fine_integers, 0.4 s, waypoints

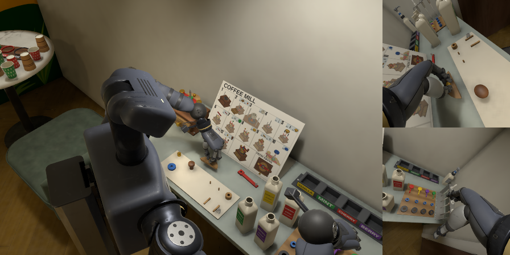R 441 -329 1140, 0 0 -100, 100 0 0, 96, tips 15 -12 123, 21 106 124, 4 106 125, -13 107 122, -28 104 102. L 416 269 854, -10 -4 -99, -41 91 0, 5, tips 15 -36 124, 24 -54 125, 6 -57 125, -10 -42 57, -22 -41 51. Base. Camera -23 -544 1939, 28 66 -70, 91 -41 -1
44098,-32933,113960,-22205,-22201,5,9600,1494,-1203,12306,2111,10565,12424,395,10633,12532,-1254,10669,12163,-2814,10436,10223,41600,26930,85404,6296,-29698,320,471,1536,-3556,12432,2424,-5389,12535,579,-5665,12517,-974,-4190,5656,-2169,-4125,5139,0,0,0

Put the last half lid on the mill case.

44051,-32916,113987,-22211,-22204,-2,9600,1492,-1200,12307,2113,10562,12425,393,10631,12533,-1256,10666,12164,-2815,10434,10224,40004,30803,88827,11985,-27921,694,0,1633,-4389,12204,2289,-5017,12430,579,-5165,12317,-1074,-4285,5568,-2152,-4176,5090,1,2,0
